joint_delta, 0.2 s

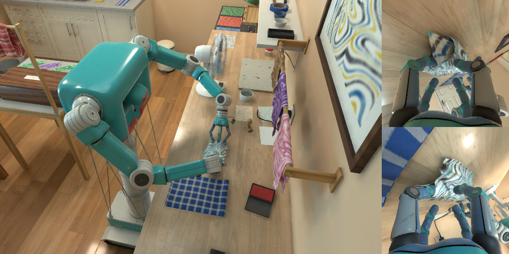R joints 36 10 -20 66 60 -79 -68, 504 -51 959, -1 66 -75, -1 75 66, 45, tips 0 -30 123, 29 0 123, 0 29 123, -29 0 123. L joints 49 37 -63 73 101 -51 -154, 500 108 959, 2 -66 -75, 100 2 1, 44, tips 0 28 123, 31 0 123, 0 -29 123, -28 0 123. Torso joints 634. Base. Camera 582 -909 2011, -16 71 -69, 98 22 -1

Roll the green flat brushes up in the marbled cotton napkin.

R502499501507502499505485t500509498i500500500m500500500r500500500 L502500504509501504504500t500500500i485500496m500500500r500500500 B500500500
